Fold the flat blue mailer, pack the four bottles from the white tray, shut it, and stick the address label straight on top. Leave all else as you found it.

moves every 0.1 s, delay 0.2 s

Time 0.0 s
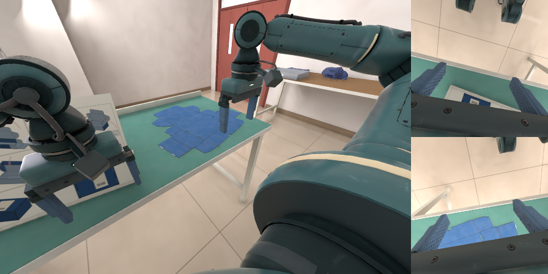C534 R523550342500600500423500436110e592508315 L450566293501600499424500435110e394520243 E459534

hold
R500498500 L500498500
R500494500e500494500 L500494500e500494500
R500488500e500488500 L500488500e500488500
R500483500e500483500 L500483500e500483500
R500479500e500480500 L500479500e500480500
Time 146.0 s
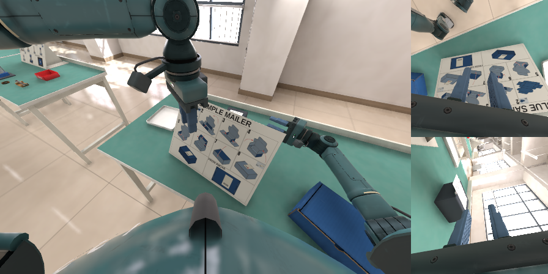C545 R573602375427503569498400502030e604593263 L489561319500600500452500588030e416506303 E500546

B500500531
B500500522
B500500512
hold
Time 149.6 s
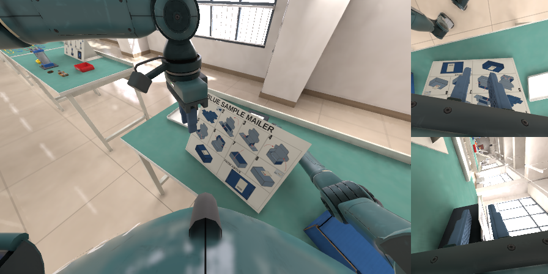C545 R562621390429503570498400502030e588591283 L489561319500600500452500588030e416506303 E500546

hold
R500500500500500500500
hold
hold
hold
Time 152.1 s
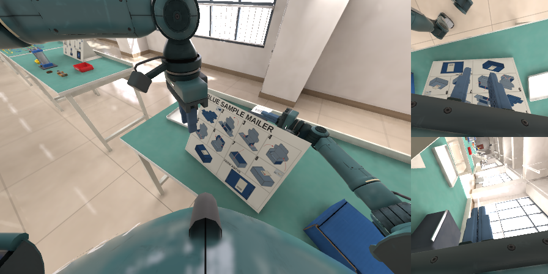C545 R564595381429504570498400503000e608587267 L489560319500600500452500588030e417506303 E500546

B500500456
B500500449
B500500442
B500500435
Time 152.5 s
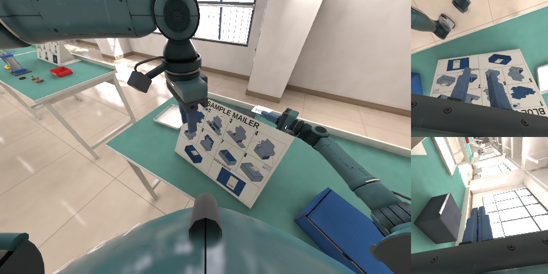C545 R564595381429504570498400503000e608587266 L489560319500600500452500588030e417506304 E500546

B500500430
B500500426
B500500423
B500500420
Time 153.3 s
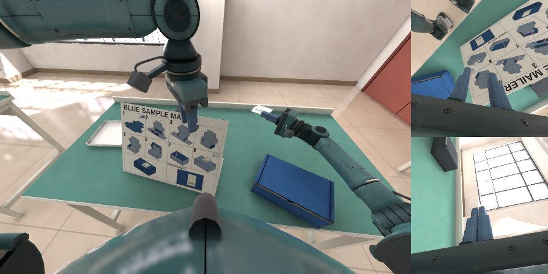C545 R564595381429504570498400503000e607587268 L489560319500600500452500588030e416506303 E500546

B500500425
B500500429
B500500435
B500500441
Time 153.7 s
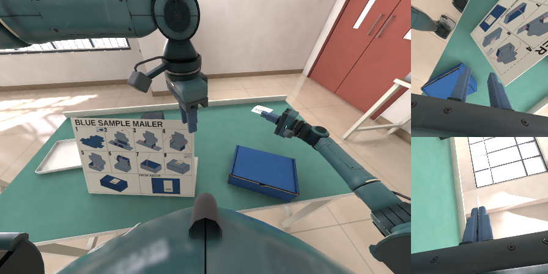C545 R564595381429504570498400503000e608587265 L489560319500600500452500588030e418506305 E500546

B500500447
B500500454
B500500463
B500500472
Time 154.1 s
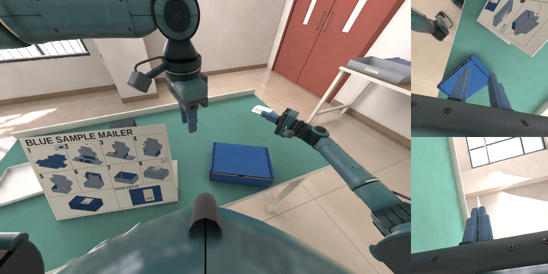C545 R564595381429504570498400503000e608587266 L489560319500600500452500588030e417506304 E500546

B500500480
B500500489
hold
hold
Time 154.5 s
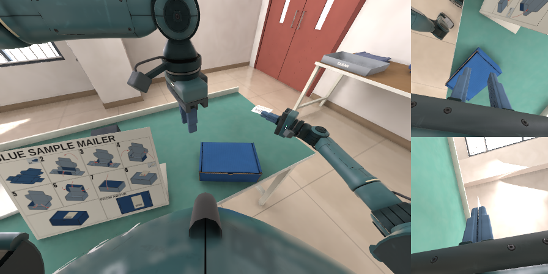C545 R564595381429504570498400503000e607587268 L489560319500600500452500588030e416506303 E500546

hold
hold
R485501482499493501500 L506512503512506500500
R471503463498487502500 L512524506525512500500
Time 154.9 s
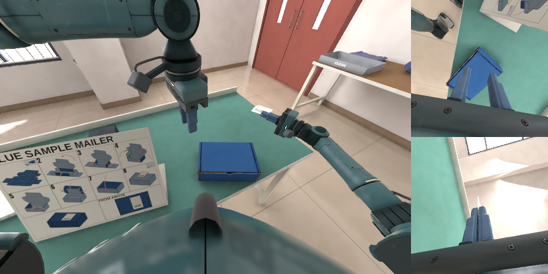C545 R564595381429504570498400503000e607587268 L489560319500600500452500588030e416506303 E500546

R466503455497484502500 L515527506530515500500
R465503455497484502500 L516526506530515500500
R465503456497484502500e507499488 L516526506530515500500
R465504455497484502500e506499490 L516525505529515500500
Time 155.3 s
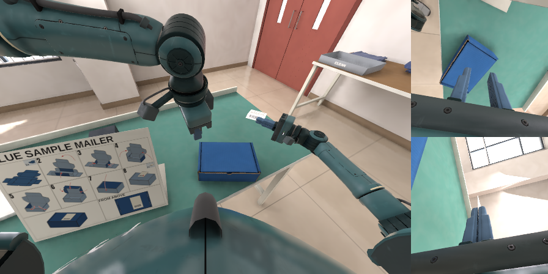C545 R552596367417504556499400506000e610588261 L494570322503594534468468589030e419505304 E500546

R467503455497483502500e503500492 L516524504529515500500
R466503455497483502500e501502493 L517523504530515500500
R467503456498484502500e500502495 L517523504530515499500
R469503459498485502500 L518522503530515499500
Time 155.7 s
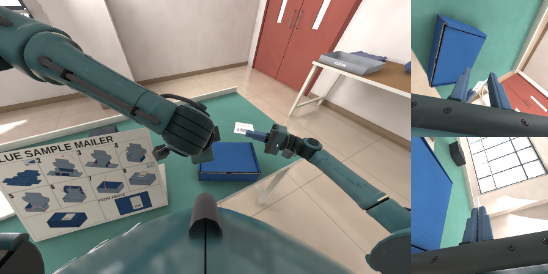C545 R537598347406503534500401511000e611588257 L500581324515570569486432572030e432509308 E500546

R481501474498490501500 L518522501530515499500
L519522502529514499500
L522522511525513500500e528542505
L523521520520511500500e506543505
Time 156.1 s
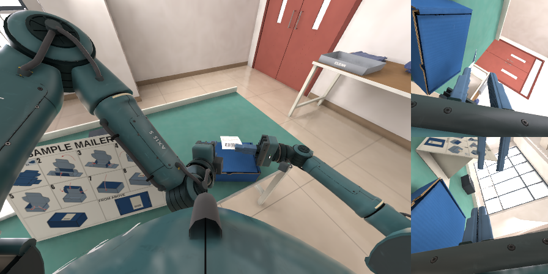C545 R526599333401502517500401514000e611589256 L508591325533534588498407537030e451523313 E500546

L517516522512506500500e492535504
L510510519e490521502
L506504512e491509501
R500500500
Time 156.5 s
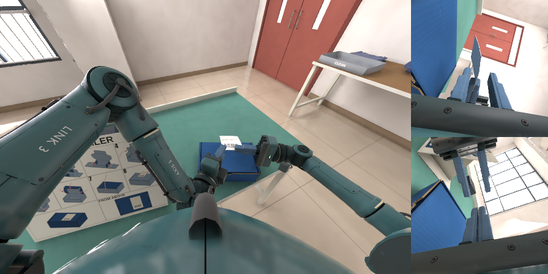C545 R527599333401502517500401514000e611589256 L516600332544512589500401513030e451538314 E500546

hold
hold
hold
L502499502500500500470
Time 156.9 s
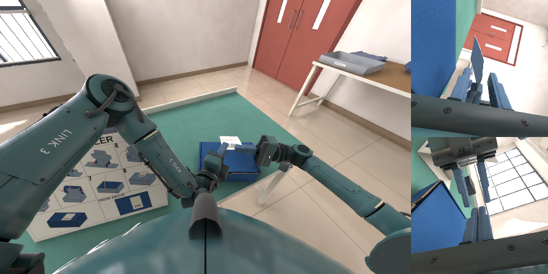C545 R527599333401502517500401514000e611589256 L517600334544512589500401514030e450538314 E500546

L504498503e497503500
L503498502e496505500
hold
hold
hold
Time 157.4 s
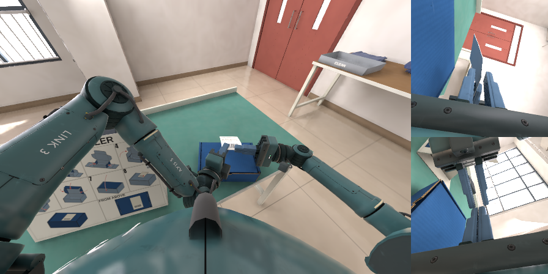C545 R527599333401502517500401514000e611589256 L518600335544512589500401514012e449540314 E500546

hold
R500500500500500500525
hold
hold
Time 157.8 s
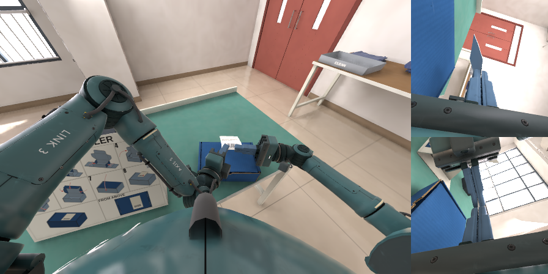C545 R527599333401502517500401514000e611589256 L518599335544513589500401514000e449539314 E500546

hold
hold
hold
R502500500
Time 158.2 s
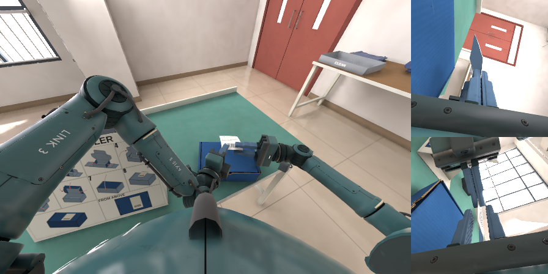C545 R527599333401502517500401514025e611589256 L518599335544512589500401514000e449539314 E500546

R510500498
R519500496
R523500496
R522499497501499499500
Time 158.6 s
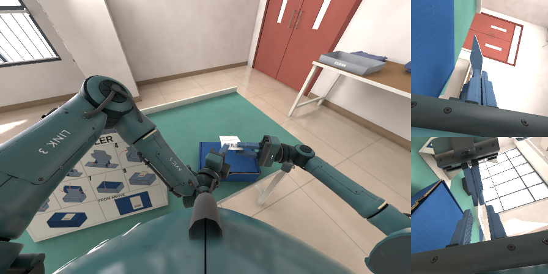C545 R530599333401502517500401514025e612588255 L518599335544512589500401514000e449539314 E500546

R513496501508491493500
R503494504514483486500 L500501500
R500493507517480482500 L499506499
R500494507518479481500 L498510497e495513500
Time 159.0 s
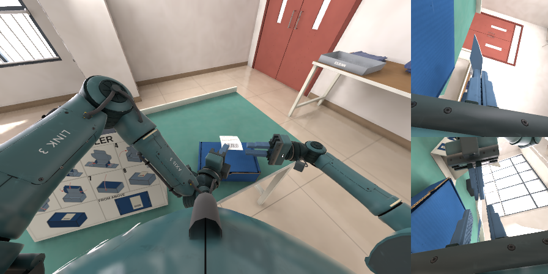C545 R537597333401511505489401502025e614584259 L518599335544512589500401514000e449539314 E500546

R501493507518479481500 L498512496e494519499
R501493508518479481500 L498513496e494518499
R501494508518479481500 L498513496e495518498
R501495508518480481500 L498512496e495516498
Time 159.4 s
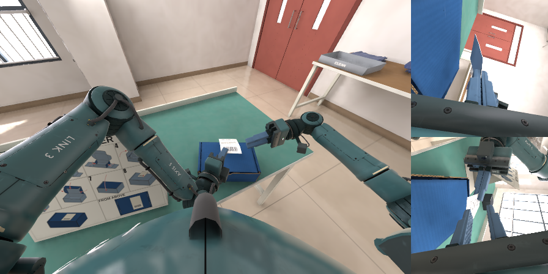C545 R537594336411541482466411469025e611577275 L518604333544512589500401514000e447546314 E500546

R499497509518480481500 L499508498
R497498509518479481500
R494500509518479482500 L500500500
R491502509518480482500
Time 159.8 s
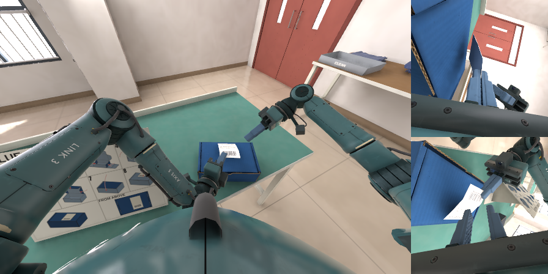C545 R537593340434570472458435436025e604569288 L517608332544512589500401514000e446551313 E500546

R488504508518480481500
R485506508518480481500
R483507509518479482500
R483506509518479482500
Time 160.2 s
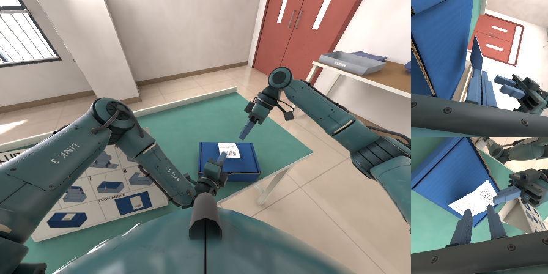C545 R532594343466591478469467411025e596563298 L517608332544512589500401514000e445551313 E500546

R483505509518480482500
R484505509517481483500
R490503506510488489500
hold
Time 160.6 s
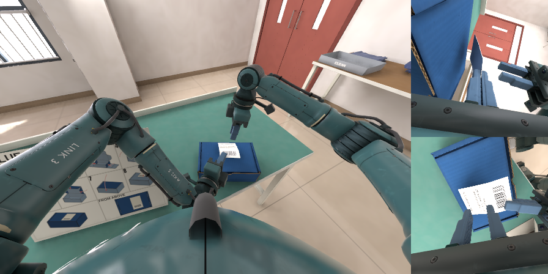C545 R525597348496600497493497400025e586558305 L517608332544512589500401514000e446551313 E500546

hold
hold
R499511500 L500506500
R499523499498500500500 L500512500e495514498
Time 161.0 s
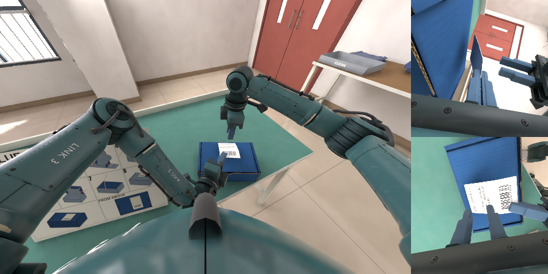C545 R525597348500600500497500400025e584558306 L517608332544512589500401514000e445551313 E500546

R500528498497500500500e500509498 L500515498e491522495
R500526499498500500500 L499515495e490522495
R500525499498500500500 L499514494e493521494
R500526499 L500512495e495517495
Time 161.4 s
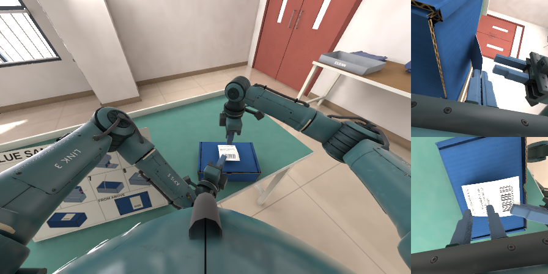C545 R525607348500600497497497400025e584561305 L517614331544512589500401514000e443558312 E500546

R500524500499500500500 L500507498
R499521500
R499515500
R500511499
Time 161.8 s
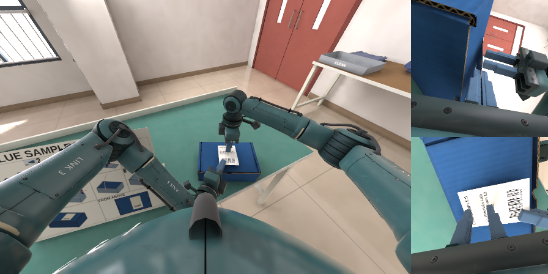C545 R525617348500600495497495400025e583565304 L517617330544512589500401514000e442563310 E500546

R501507500
hold
hold
L500496500500500499513e496502499
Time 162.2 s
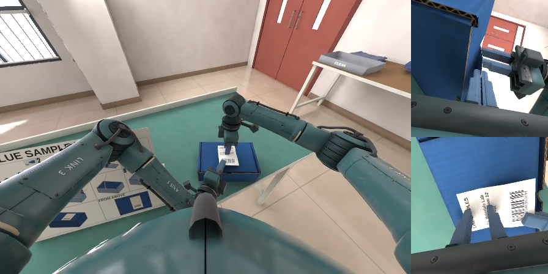C545 R524620348500600495497495400026e582566303 L517617330544513589501401514000e442563311 E500546

L500494500e494502499
Le496502499
L500499498
L497500493e493507497
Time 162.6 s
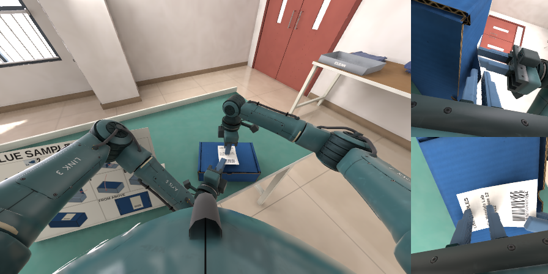C545 R524620348500600495497495400025e582567303 L517616330544513589500401514013e440563310 E500546

L494499487e487514494
L492499485e484516493
R500503499 L491496486500500501500e483514492
R500495495502500500500 L488486489498500502500e474506493
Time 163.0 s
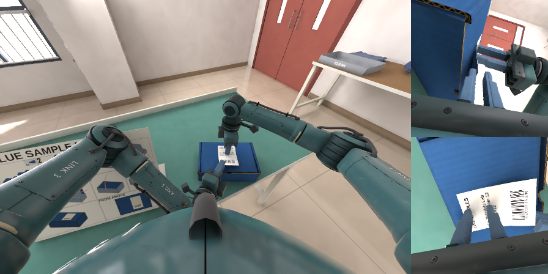C545 R524620348500600496497496400025e582567303 L515615327544513589500401514013e437566309 E500546

R500488490504500500500 L483475493495500503500e466496495
R500489480504500501500 L479469498493500505500e465483499
R500496473 L477469503492500507500e468470503
R500506477499500500500 L477470506491501507500e470462502
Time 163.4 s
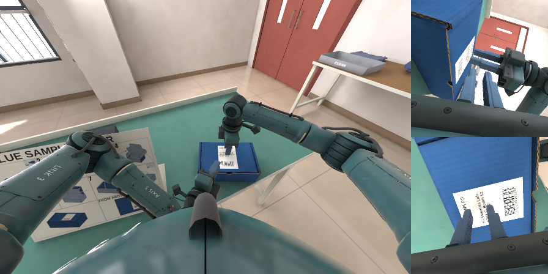C545 R524617345500600500497500400025e585566302 L509607322544519588504402520013e426569306 E500546

R500512486497500500500 L477470506491501506500e470460499
R500513494 L476470506491500507500e471459496
R500510498500500500500 L478472505492500507500e473461493
R500506500506500500500 L487483502495500504500
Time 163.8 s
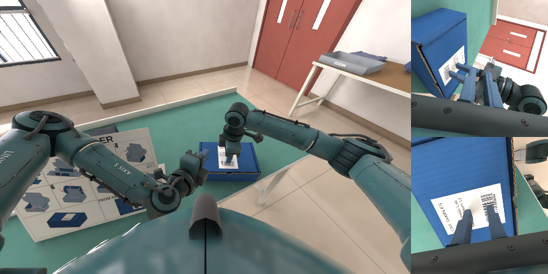C545 R524620336499600499497499400025e589568299 L499594324542535584514406532013e412553307 E500546

R500505500510500500500 L496495501
R500505500507500500500
hold
hold
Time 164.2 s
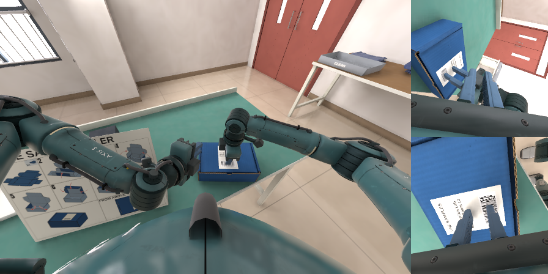C545 R524621336500600509497509400025e590569298 L494588325540542581519409538013e404543305 E500546

R501491500498500500535 L500501501500500500540
R505475500497500500500 L500500501500500500540
R517462502497500500500 L500500500500500500540
R531460502497500500500 L500499499500500500536
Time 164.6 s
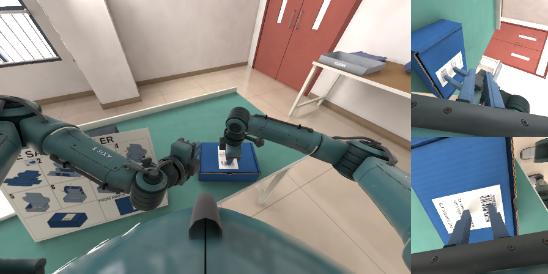C545 R525616336500600507497507400039e591567298 L494588325540542581519409538025e405543305 E500546

R539461503497500500500 L500500500
R543464503497500500500
R544465503
R541467503498500500500e523478488
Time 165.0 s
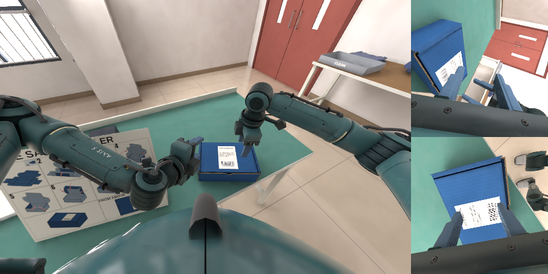C545 R540599337500600502497502400060e602559295 L494588325540542581519409538060e404543305 E500546

R525480501e514482493
R508494500
hold
hold
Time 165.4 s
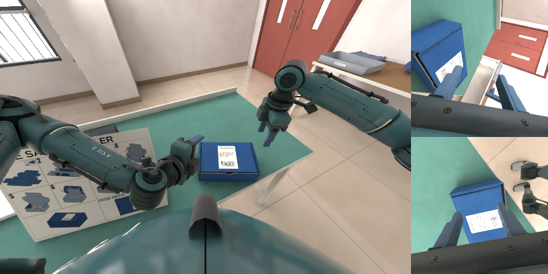C545 R552590337499600500497500400060e609552291 L494588325540542581519409538061e404543305 E500546

hold
hold
hold
hold
